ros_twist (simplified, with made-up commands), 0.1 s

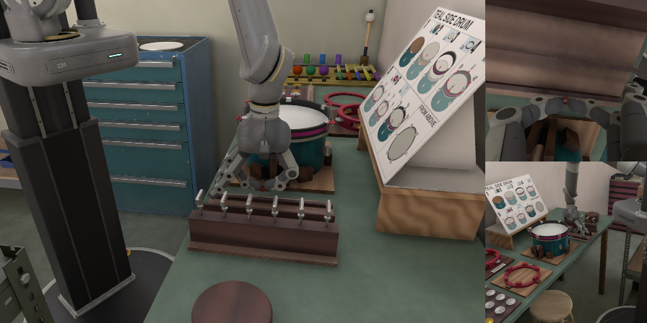R 529 190 37, -2 -1 -100, -81 -59 2, 6, tips 0 -17 158, 30 106 171, 0 13 160, -30 100 173. Base. Camera 954 -342 468, -59 65 -47, 75 66 -2

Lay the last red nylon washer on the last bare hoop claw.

twist: {linear: {x: 0.000, y: -0.004, z: 0.032}, angular: {x: 0.00, y: 0.00, z: 0.00}}
gripper: {position: 0.000}
thumb: {thumb_x: 0.000, thumb_y: 0.000, thumb_z: 0.000}
index: {index_x: 0.000, index_y: 0.000, index_z: 0.000}
middle: {middle_x: 0.000, middle_y: 0.000, middle_z: 0.000}
ring: {ring_x: 0.000, ring_y: 0.000, ring_z: 0.000}
cmd_vel: {linear: {x: 0.000, y: 0.000}, angular: {z: 0.00}}
